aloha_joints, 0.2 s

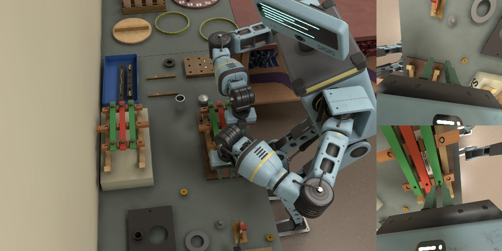R joints 113 -6 -85 95 86 -96 10, 366 117 131, 0 0 -100, -100 0 0, 13. L joints 115 64 -79 115 93 -98 -39, 454 322 168, 0 0 -100, 100 0 0, 28. Torso joints 394. Base. Camera 661 1140 1459, -6 -63 -77, -99 12 -2
[2.012, 1.118, -1.384, 2.002, 1.616, -1.715, -0.687, 0.25, 1.979, -0.103, -1.485, 1.658, 1.506, -1.674, 0.182, 0.12, 0.394, 0.000, 0.000, 0.000]

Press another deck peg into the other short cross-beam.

[2.012, 1.117, -1.384, 2.002, 1.616, -1.715, -0.687, 0.25, 1.962, -0.101, -1.502, 1.659, 1.487, -1.660, 0.180, 0.00, 0.394, 0.000, 0.000, 0.000]
